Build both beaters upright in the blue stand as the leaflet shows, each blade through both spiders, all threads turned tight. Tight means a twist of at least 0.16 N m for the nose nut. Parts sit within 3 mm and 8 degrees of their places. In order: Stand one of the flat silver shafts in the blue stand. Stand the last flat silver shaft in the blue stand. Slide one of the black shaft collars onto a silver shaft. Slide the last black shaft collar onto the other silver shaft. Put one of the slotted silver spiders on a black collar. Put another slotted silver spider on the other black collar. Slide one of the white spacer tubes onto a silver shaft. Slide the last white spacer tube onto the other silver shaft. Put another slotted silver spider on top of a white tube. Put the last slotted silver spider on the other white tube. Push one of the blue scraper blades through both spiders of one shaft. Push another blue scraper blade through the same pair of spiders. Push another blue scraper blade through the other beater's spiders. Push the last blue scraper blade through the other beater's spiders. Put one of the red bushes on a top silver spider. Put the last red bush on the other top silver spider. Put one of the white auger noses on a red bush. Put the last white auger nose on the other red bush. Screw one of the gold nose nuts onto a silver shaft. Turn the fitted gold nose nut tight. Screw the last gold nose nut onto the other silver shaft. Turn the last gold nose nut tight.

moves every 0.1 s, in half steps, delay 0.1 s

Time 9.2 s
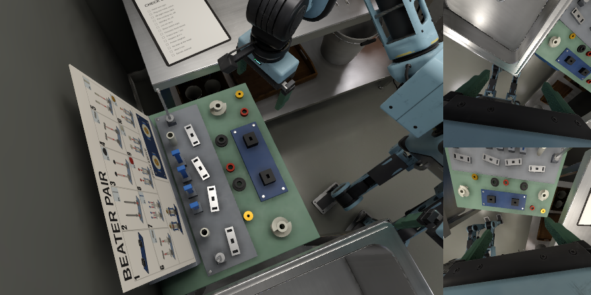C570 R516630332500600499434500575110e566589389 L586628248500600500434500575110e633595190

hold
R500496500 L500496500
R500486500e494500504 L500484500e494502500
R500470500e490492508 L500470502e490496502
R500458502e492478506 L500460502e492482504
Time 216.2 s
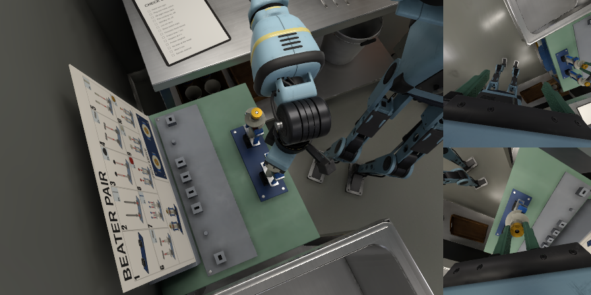C570 R528656299500600500439500421025e518595375 L617591275500600500406500534110e686565257

R500500500498610502500
R500500500500612502500
R498500500500612500500
R498500500498612500500
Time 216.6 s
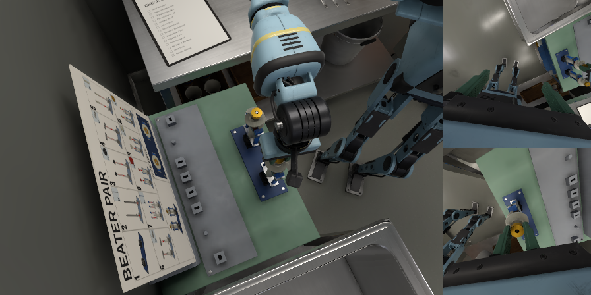C570 R528656299500600500400500492025e518594375 L617591275500600500406500534110e686565257

R500500500498612502500
R500500500500612502500e500496496
R500500500500610500500
R500500500500610500500
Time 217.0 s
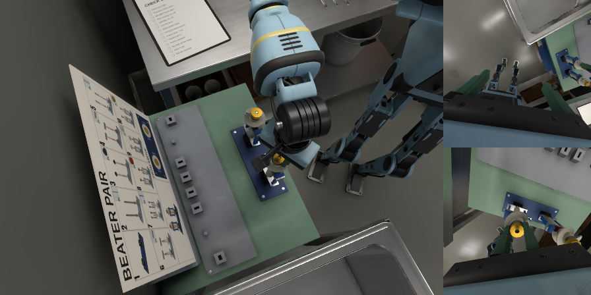C570 R528656299500600499427500568025e518595375 L617591275500600500406500534110e686565257

R500500500500612502500
R500500500500612502500
R500500500498612500500
R500500500498612500500e500496500
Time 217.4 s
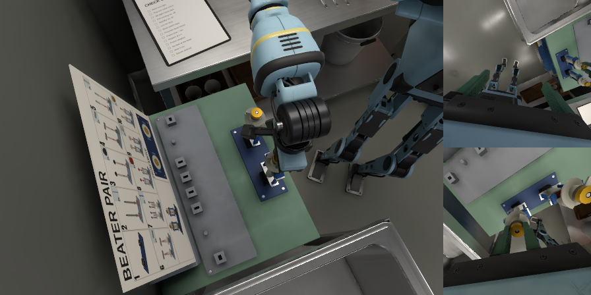C570 R528656298500600500502500600025e518595375 L617591275500600500406500534110e686565257

R500500500500610500500
R500500500500612500500
R500500500498610500500
R500500500498586502500
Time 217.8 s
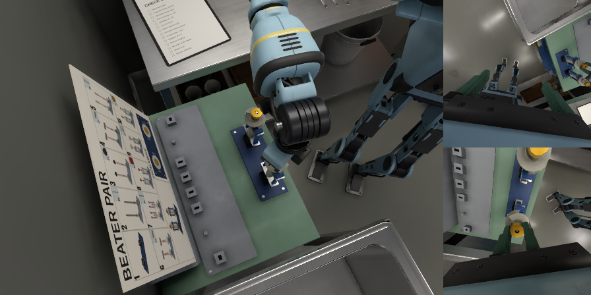C570 R528656298500600500575500566025e518595375 L617591275500600500406500534110e686565257

R500500500500542502500
hold
hold
R498500500500500500511
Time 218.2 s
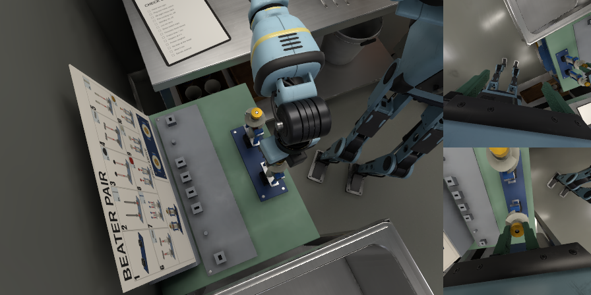C570 R528656299500600500591501541025e518595375 L617591275500600500406500534110e686565257

hold
hold
hold
R500500500500492500500
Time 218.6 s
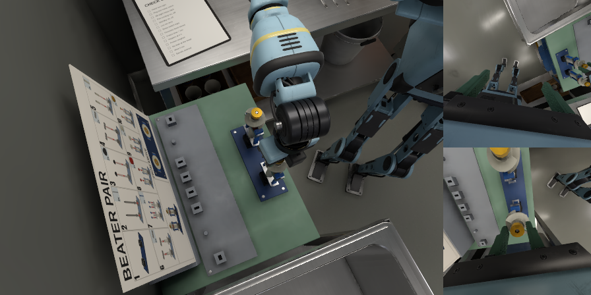C570 R528656299500600500591500541036e518595375 L617591275500600500406500534110e686565257

R500500500500454500500
R500500500500412500500
R500500500500392500500e500494500
R500500500502388500500
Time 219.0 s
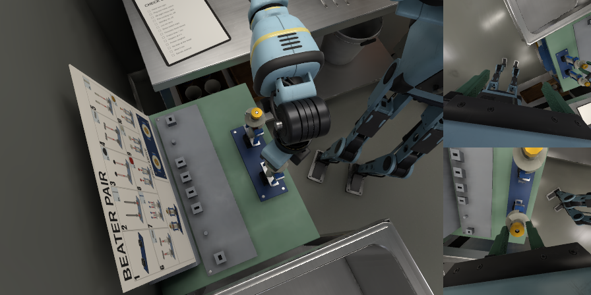C570 R528656299500600499564501576036e518595375 L617591275500600500406500534110e686565257

R500498500500390500500
R502502500500390500500
R500500500500388500500
R500500500502388500500
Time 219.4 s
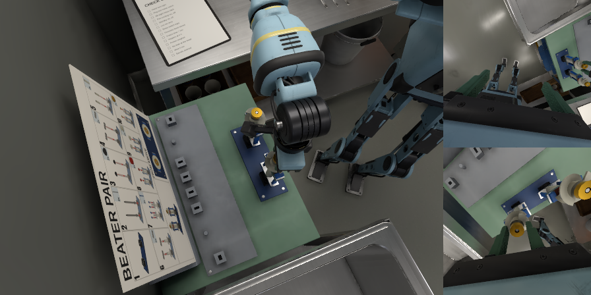C570 R528656299500600499487501599036e518595375 L617591275500600500406500534110e686565257

R500500500502388500500e500494496
R500500500500388500500
R500500500500390500500
R500502500502390500500
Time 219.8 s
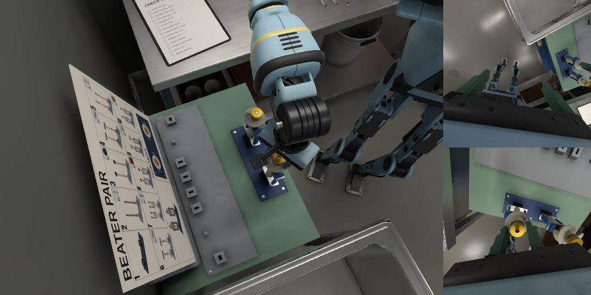C570 R528656299500600499418500557036e518594375 L617591275500600500406500534110e686565257

R500500500502388500500
R500500500500388500500
R500500500500388500500
R500500500500388500500e500494498
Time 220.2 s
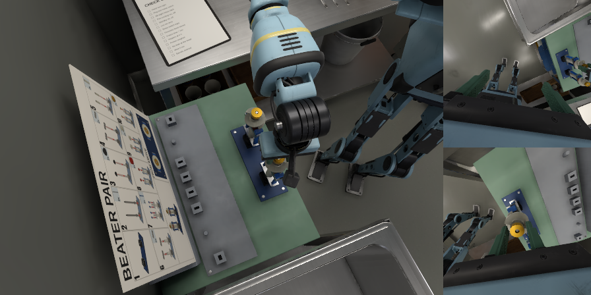C570 R528656299500600499403500477036e518595375 L617591275500600500406500534110e687565257

R500500500500388500500
R500498500500390500500
R500500500502390502500
R500500500502390502500
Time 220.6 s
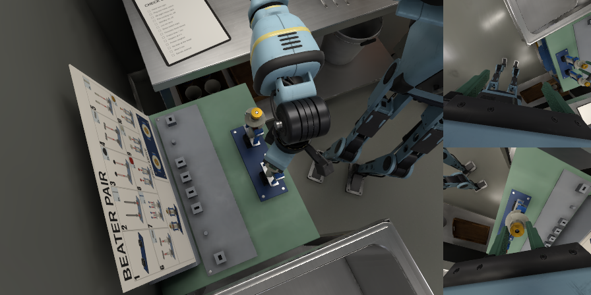C570 R528656299500600499452499412036e518594375 L617591275500600500406500534110e687565257

R500500500500388500500
R500500500500388500500
R500500500502390500500e498494502
R500500500502388500500
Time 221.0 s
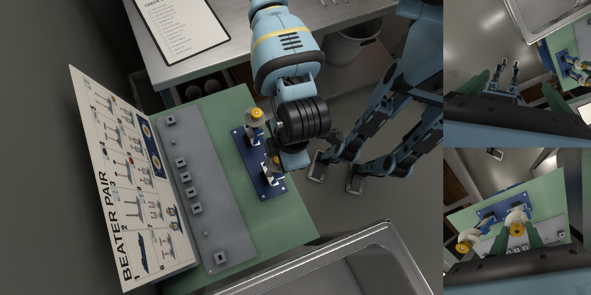C570 R528656299499600499533500406036e518595375 L617591275500600500406500534110e687565257

R500500500500390500500
R500498500500398500500
R500500500500436500500
R500500500500476500464
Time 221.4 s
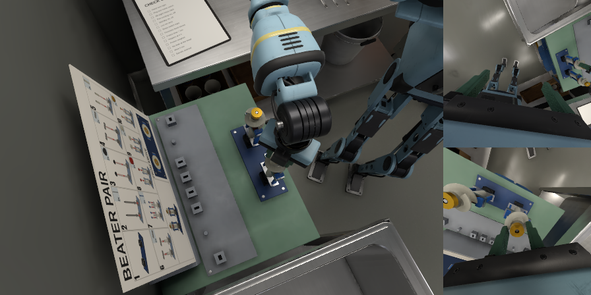C570 R528656299499600499589500455036e518594375 L617591275500600500406500534110e686565257

hold
R500500500500508500500
R500500500500548500500
R500500500500588500500
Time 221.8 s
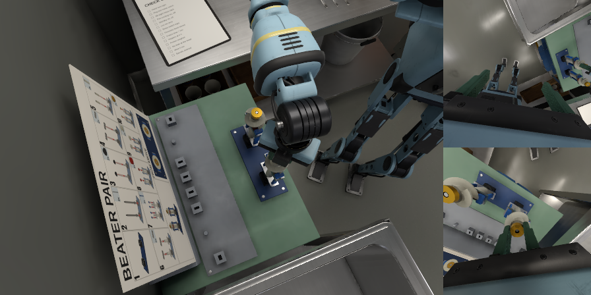C570 R528656299499600499588500453026e518594375 L617591275500600500406500534110e686565257

R500500500500608500500e500496498
R500500500498612500500
R500500500498612500500
R500500500500612500500
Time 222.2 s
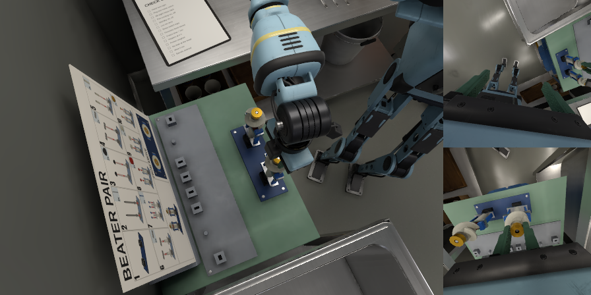C570 R528656299499600499528500404025e518594375 L617591275500600500406500534110e686565257

R500500498500610500500
R500500500498610500500
R500500500498610500500e500494502
R500500500498612500500
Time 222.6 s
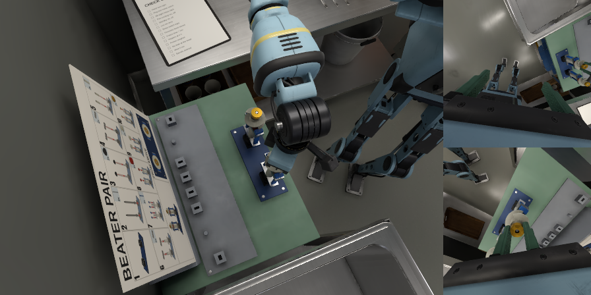C570 R528656299500600500448500414025e518595375 L617591275500600500406500534110e686565257

R500500498498612502500
R500500500498612502500
R498500500498612500500
R498500500498612500500
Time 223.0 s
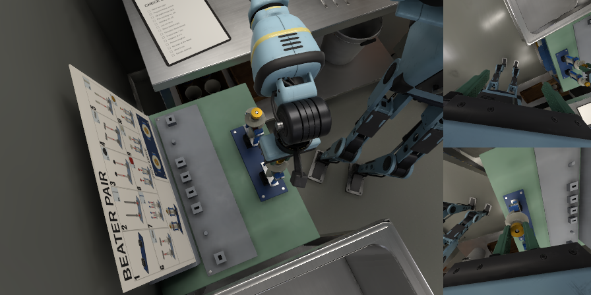C570 R528656299500600500402500482025e518595375 L617591275500600500406500534110e686565257

R500500500500610502500
R500500500500610502500e500496498
R500500500498610502500
R498500500498612502500
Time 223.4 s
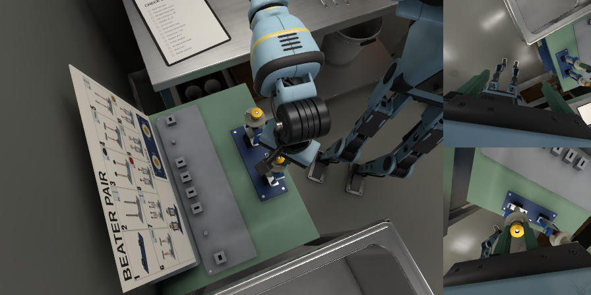C570 R528656299500600499420500560025e518595375 L617591275500600500406500534110e686565257

R498500500500612500500
R498502500500612500500
R500502500500612502500
R500502500500610502500e500494496
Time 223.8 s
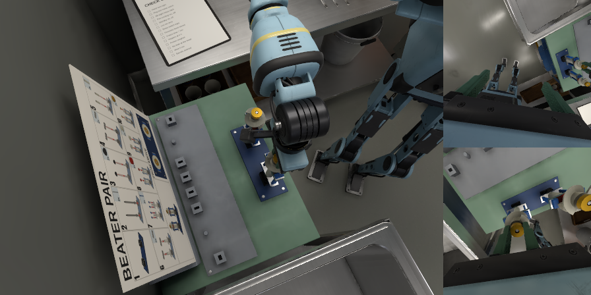C570 R528656299500600499491501600025e518595375 L617591275500600500406500534110e686565257

R500502500500610502500
R500502500498612500500
R500502500498612500500
R500502500498604500500
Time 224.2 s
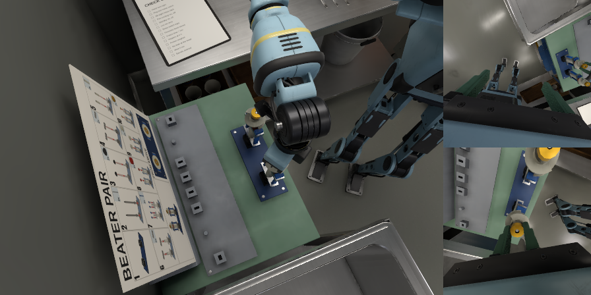C570 R528656299500600499568501573025e518595375 L617591275500600500406500534110e686565257

R500502500500564500500
R500500500500522500500
hold
hold
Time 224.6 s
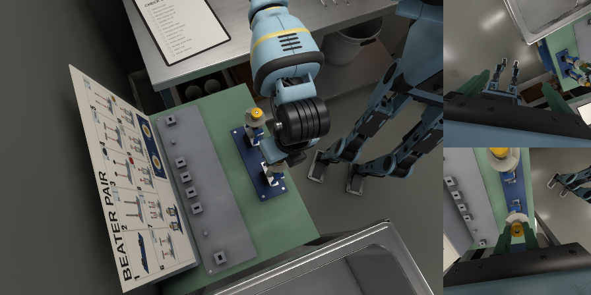C570 R528656299500600500591500542025e518595375 L617591275500600500406500534110e686565257

R500500500500500500511
hold
hold
hold
R500500500500476500500
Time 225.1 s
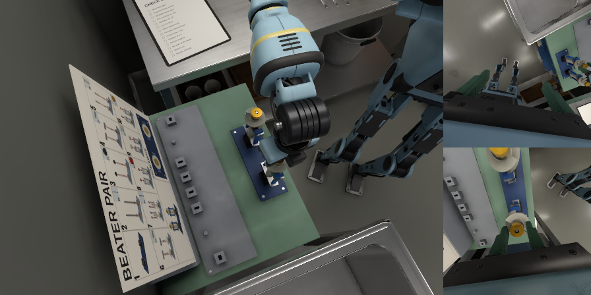C570 R528656299500600500591500541036e518595375 L617591275500600500406500534110e686565257

R500500500500430500500
R500500500500400500500
R500500500500390500500e500494498
R500502500500390500500
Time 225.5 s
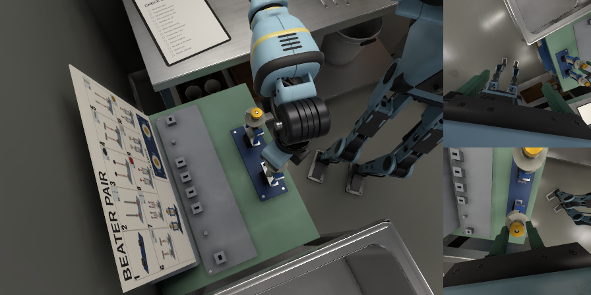C570 R528656299500600499565501576036e518595375 L617591275500600500406500534110e686565257

R500500500500390500500
R500500500502388500500
R500500500502388500500
R500500500500390500500
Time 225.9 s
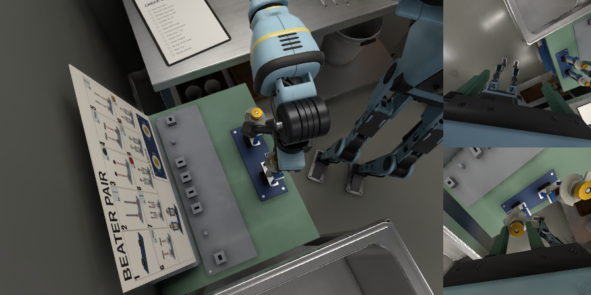C570 R528656299500600499487501599036e518595375 L617591275500600500406500534110e686565257

R500500500500388500500
R500500500500388500500e500494498
R500500500502388500500
R500500500500390500500
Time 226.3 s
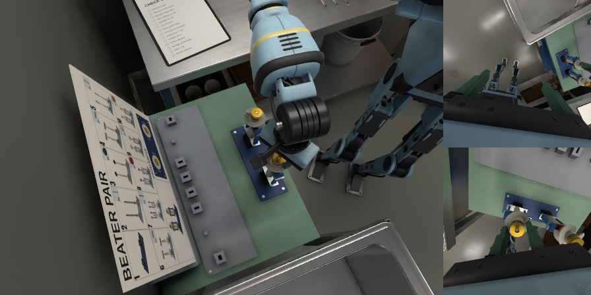C570 R528656299500600499417500556036e518595375 L617591275500600500406500534110e686565257

R500502500500390500500
R500500500500388500500
R500498500502388502500
R500500500502388502500
